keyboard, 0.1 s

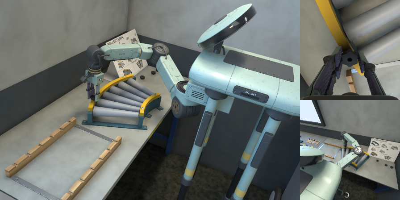R -196 765 1204, 0 100 0, 80 0 -60, 33. Base. Camera 1668, 7 53 85, 99 -14 0

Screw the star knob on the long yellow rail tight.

> e13 x10
